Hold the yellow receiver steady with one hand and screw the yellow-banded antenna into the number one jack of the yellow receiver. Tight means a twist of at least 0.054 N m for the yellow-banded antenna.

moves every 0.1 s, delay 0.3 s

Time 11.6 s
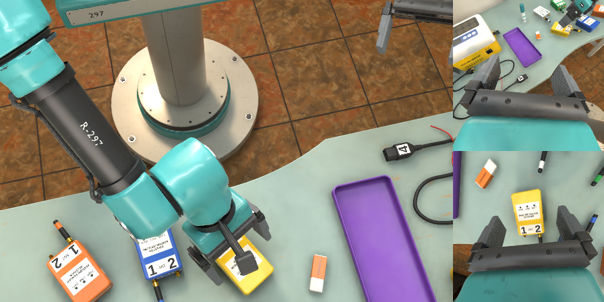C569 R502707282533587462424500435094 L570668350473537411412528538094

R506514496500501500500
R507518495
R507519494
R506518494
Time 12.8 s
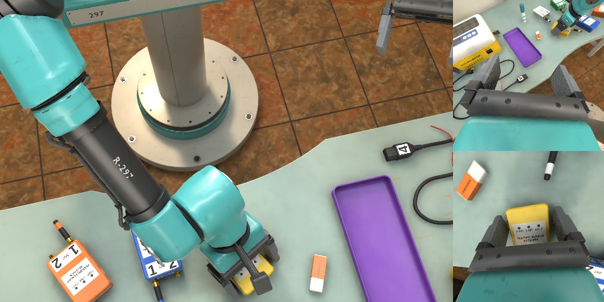C569 R507722277532586462424500435082 L570668350473537411412528538094

R500500500500500500460
R500500500500500500460
R500500500500500500460
R500500500500500500460
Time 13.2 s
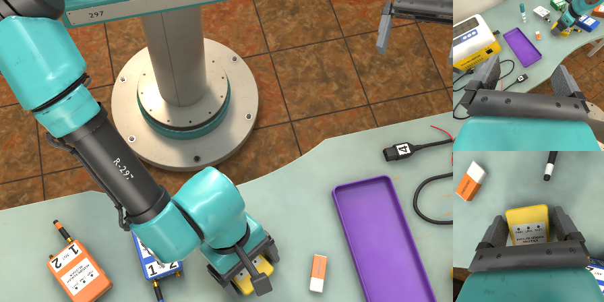C569 R507722277532586462424500435082 L570668350473537411412528538094

R500500500500500500490
R500500500500500500490
R500500500500500500490
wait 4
R500494500 L498500498499501499460
R500488500 L495500496498503497460
R499482499501502499500 L492501493497504494460
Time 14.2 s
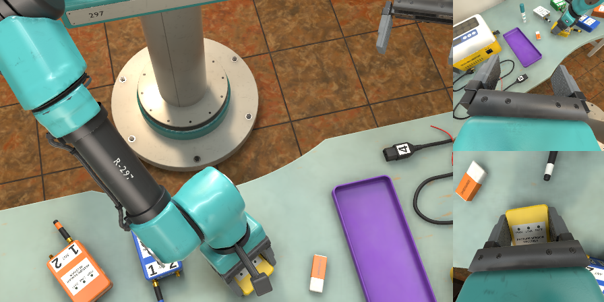C569 R507722277532586462424500435064 L570668350473537411412528538094

R498479499502505498500 L488501490496506492461
R496480499502508496500 L485501487495508490500
R495483498502510495500 L484501485494509488500
R494488497503513494500 L482501485494510487500
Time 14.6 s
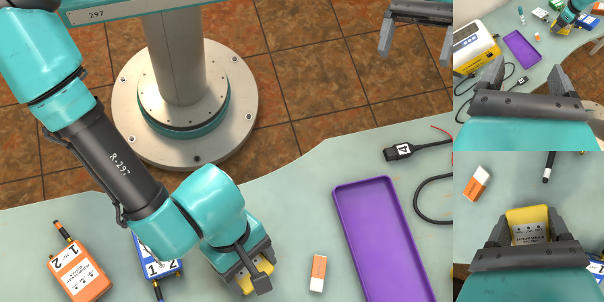C569 R507718276533586461423501436064 L568668348472536411415533540075

R493491496503514493500 L482501485494509488500
R492493496503515492500 L482501485494509488500
R492494496504515491500 L482502485494510488500
R492494497504515492500 L482501485494510488500
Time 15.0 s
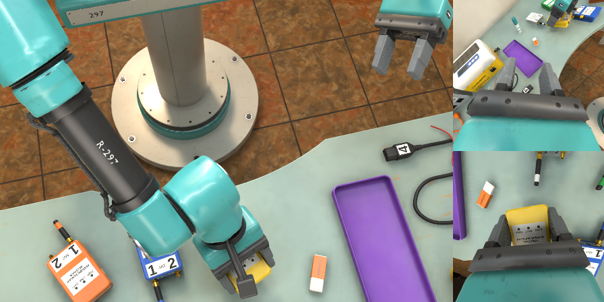C569 R505711276533586460416507447064 L562669343467534412426548547045

R492493497504515492500 L482501484494510488500
R493493497504514492500 L482501485494509488500
R492494497504514491500 L482501485493509488500
R492494497503514491500 L483502485493509488500
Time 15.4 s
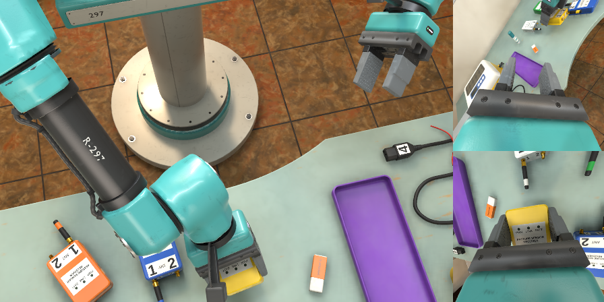C569 R502708274534584456408520468064 L554669336460533414444565551045

R493493497503514491500 L483502486494509488500
R493493497504514491500 L483502486494509487500
R492493497504514491500 L482501485494510487500
R492494498504514491500 L482501485494510488500
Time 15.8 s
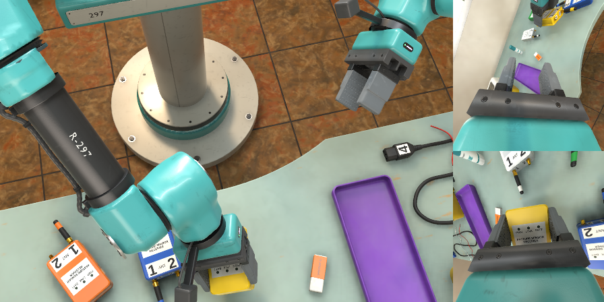C569 R498705272534581453407535493064 L545670329453532418467580550045

R493494498504514491500 L482502485494509488500
R493493498504513490500 L483502485494509488500
R492493498504513490500 L483502485494510488500
R492493498504513490500 L483501485494509488500
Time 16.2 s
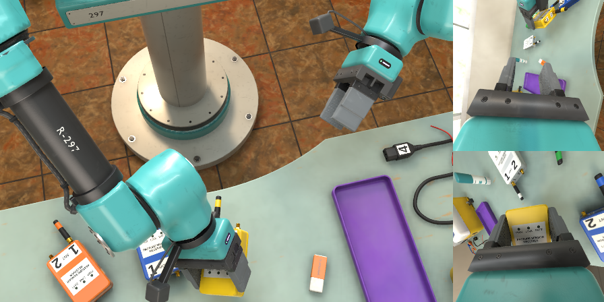C569 R495702271535579450414548515064 L537671322448534422491589545045

R493494498505513490500 L482502486494509488500
R493493498505514490500 L482502485494509488500
R493493498504513490500 L483502485494509488500
R493493499504513490500 L483502485494509487500
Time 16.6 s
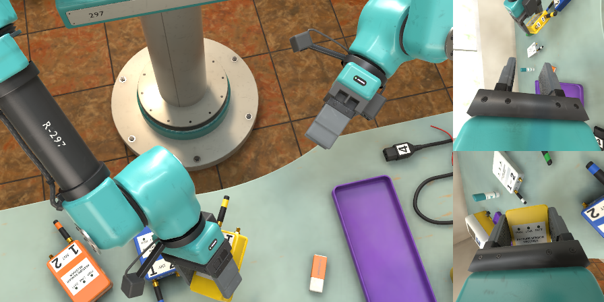C569 R492699270536577447427559535064 L529671315443537426514592536045

R492494499504513489500 L483502485494509487500
R493494499504512489500 L483502486494509488500
R493494498505512489500 L482502485494510488500
R493493499505513489500 L483501485494509488500
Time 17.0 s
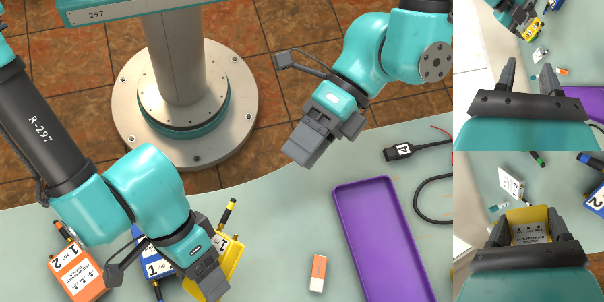C569 R488696269536575444446566553064 L521673309441541431536590523045

R493493499504512490500 L483502486494509488500
R494494499504511491500 L483502485494509488500
R494495499504509492500 L484502485494509488500
R496496500502506494500 L485502487495508489500
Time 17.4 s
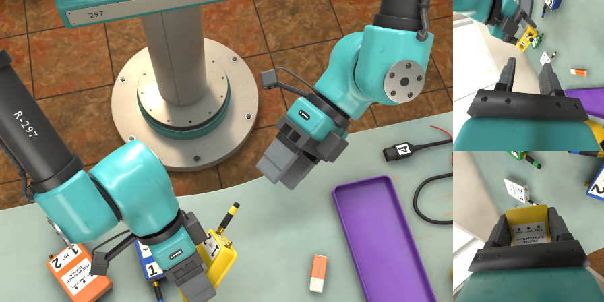C569 R485694269538572442469569566064 L513673302439546436554584508045

R498498500501504496500 L487501489496507491500
R499499500501502498500 L491501492497505493500
L494501495498503495500
hold
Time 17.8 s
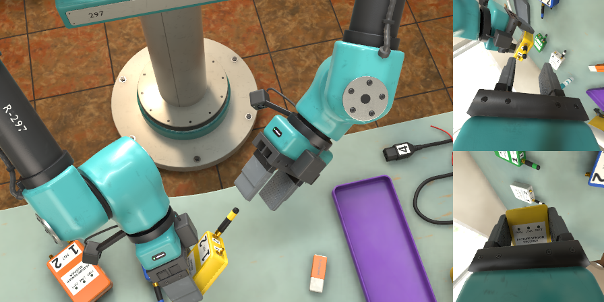C569 R483691268538570440487568572064 L506674296439551440568573492045

hold
hold
L499500500498501498482
L498501499496503496500
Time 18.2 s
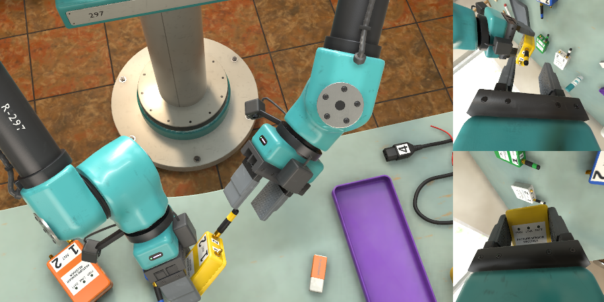C569 R482691268538570440489568573064 L503675294440554442573567486045

L496501498493505493500
L494502498491507491500
L492504496490508490500
L492506494490508489500
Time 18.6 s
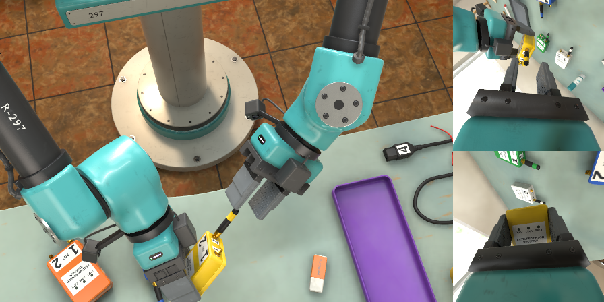C569 R482691268538570440489568573064 L503675294440554441575564483030

L492506493490509489500
L493506493490510490500
L494507493490509490500
L494506493491508490500
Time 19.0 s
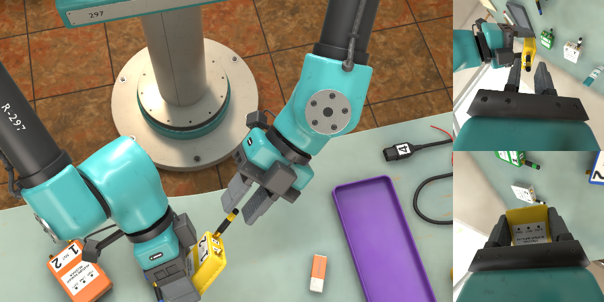C569 R482691268538570440489568573064 L500676292441554440580551468027

L495504495493506493500
L497503497495504496500
L498502499498502498500
hold
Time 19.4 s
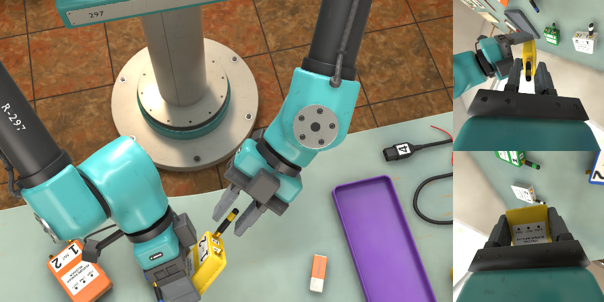C569 R482691268538570440489568573064 L497679289441554440580529448027

L500500500
hold
L500500500500500500491
hold
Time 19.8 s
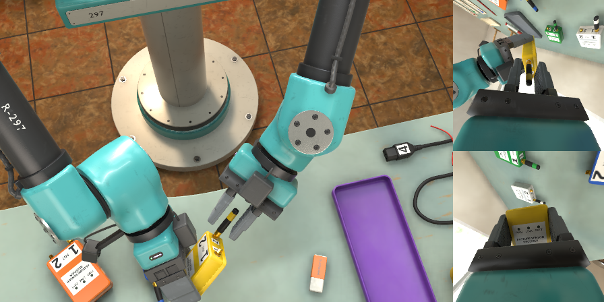C569 R482691268538570440489568573064 L496680288441554440579524444027

L500500499500500500475
hold
hold
hold
L500500500501498502500
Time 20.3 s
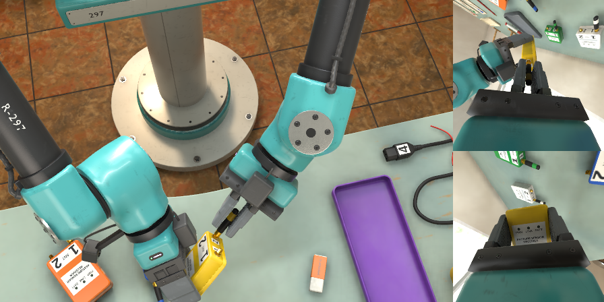C569 R482691268538570440489568573064 L496680288441554440579524444009

L500500500510490511500
L500500500520481521500
L500500500526476527500
L500500499529473530500
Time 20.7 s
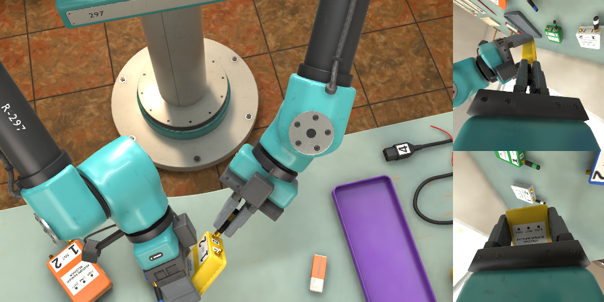C569 R482691268538570440489568573064 L496680288441554440579525445008

L500500499530472531500
L500500500530472532500
L500500500530472532500
L500500500530472531500
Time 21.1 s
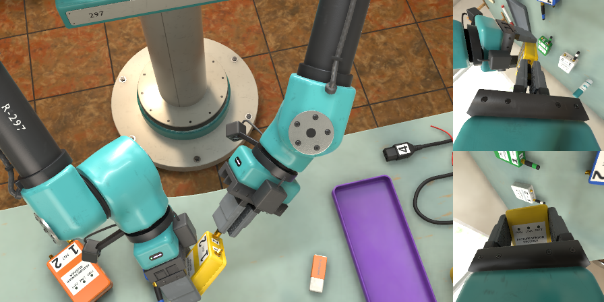C569 R482691268538570440489568573064 L496680288441554440576563482008

L500500500531472532500
L500500500530472532500
L500500500530472531500
R501500501500500499500 L500500500531472531500
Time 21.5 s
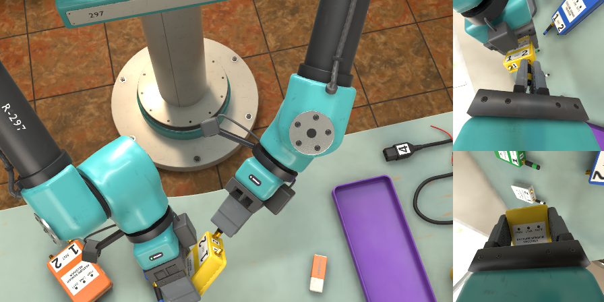C569 R482691268538570440489568573064 L496680288441554440526583549008

L500500500531472532500
L500500500530472532500
L500500500530472531500
L500500500530472531500
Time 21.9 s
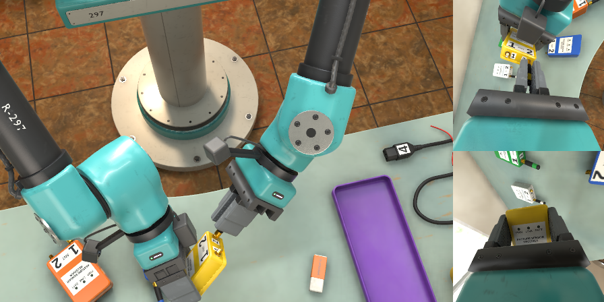C569 R482691268538570440489568573064 L496680288441554440471555578008

L500500500530472532500
L500500500530472532500
L500500500531472532500
L500500500530473531500
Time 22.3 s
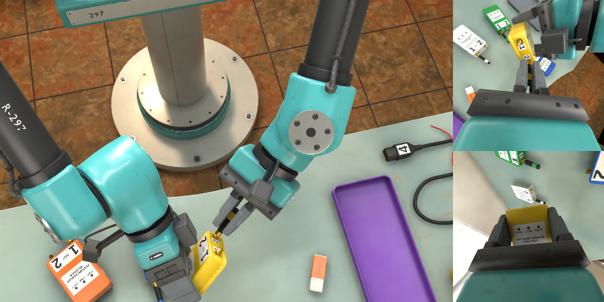C569 R482691268538570440490568573064 L496680288441554440423485562008

L500500500530473531500
L501499501528474529500
L501499501524478525500
L500499501513488514500
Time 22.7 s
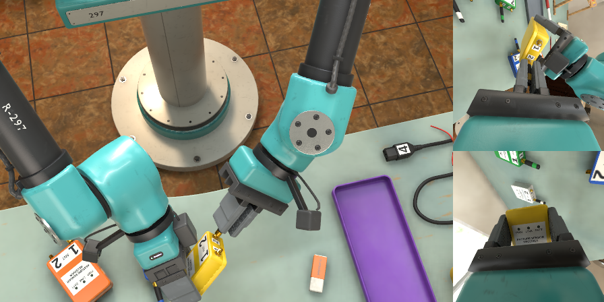C569 R482691268538570440490568573064 L496680288441554440429430508008

L500500500504497504500
hold
hold
L501499501500500500510
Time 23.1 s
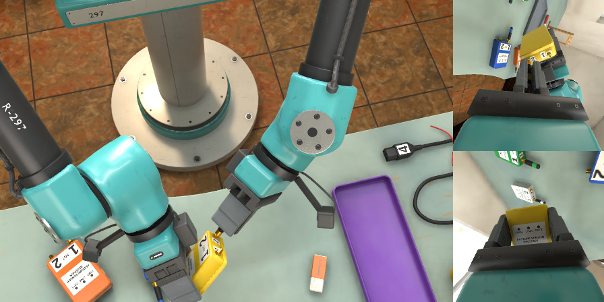C569 R482691268538570440490568573064 L496680288441554440459416464008

L501499501500500500509
hold
hold
L500501500497502498500
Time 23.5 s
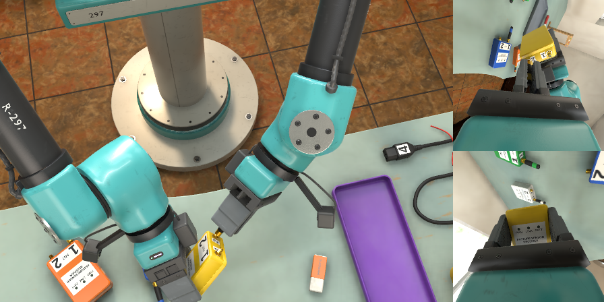C569 R482691268538570440490568573064 L496680288441554440461416463014

L500501500487511487500
L500500500478521477500
L499499500473526471500
L500500500470527469500
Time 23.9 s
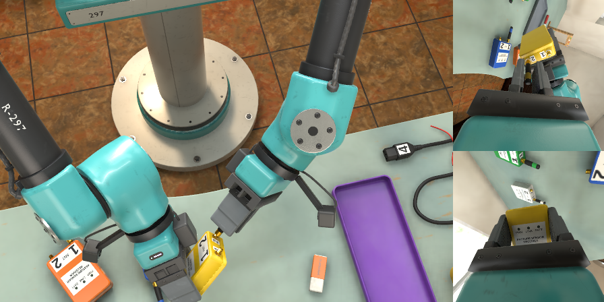C569 R482691268538570440490568573064 L496680288441554440459416465017

L500500500469528469500
L500501500470528469500
L499500500470528469500
L500500499470528469500
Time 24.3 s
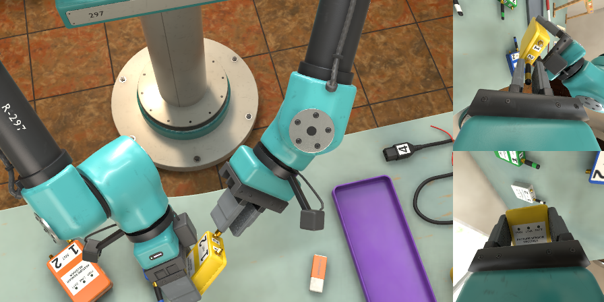C569 R482691268538570440490568573064 L496680288441554440424437517017

L500500499469528468500
L500500500469528468500
L500500500470528469500
L500500500470528469500
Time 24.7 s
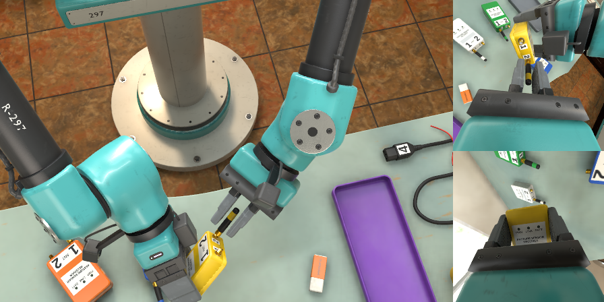C569 R482691268538570440490568573064 L496680288441554440427494568017

L500500500470528469500
L500500500470527469500
L500500500469527469500
L500500500470528469500
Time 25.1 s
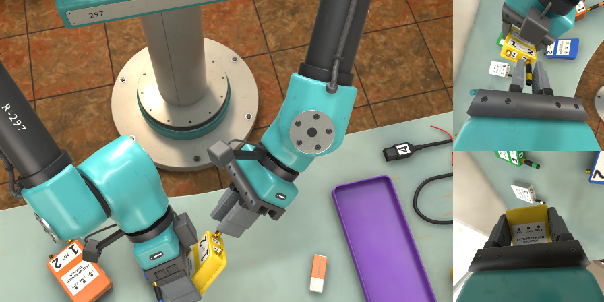C569 R482691268538570440490568573064 L496680288441554440465550580017

L500501500470528468500
L499501500470528468500
L500500500470528469500
L500500500469528468500
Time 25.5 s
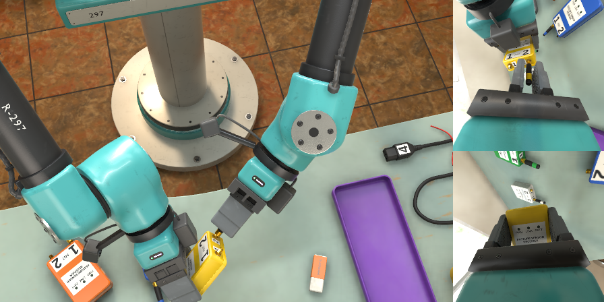C569 R482691268538570440490568573064 L496680288441554440534584542017

L500500500469528468500
L500500500470528469500
L500500500470528469500
L500500500470528468500
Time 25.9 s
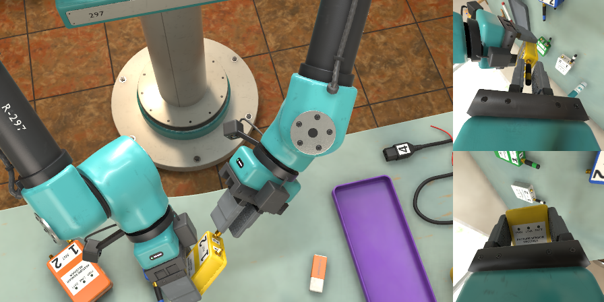C569 R482691268538570440490568573064 L496680288441554440577561480017

L500500500470527469500
L500500500471526471500
L500500500475523474500
L500500500485514483500
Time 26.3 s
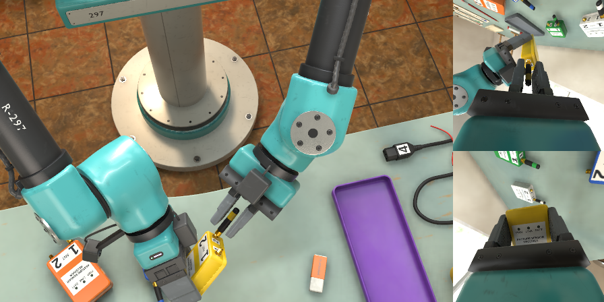C569 R482691268538570440490568573064 L496680288441554440572502431017

L500500500495505494500
hold
L500500500500500500483
hold
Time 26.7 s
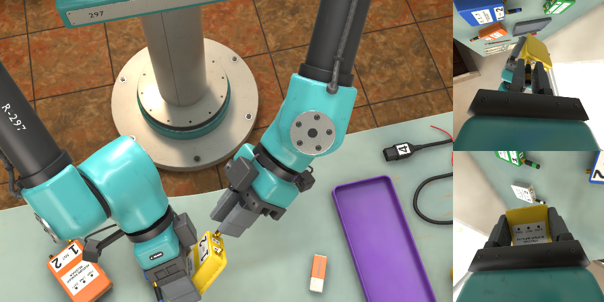C569 R482691268538570440490568573064 L496680288441554440539454420017

hold
hold
L500500500502498502500
L500500500511490512500
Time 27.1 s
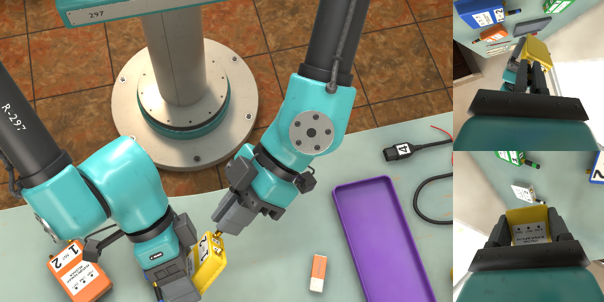C569 R482691268538570440490568573064 L496680288441554440538453420009

L500500500521480522500
L500500500527475528500
L500500500529473531500
L500500499530472531500
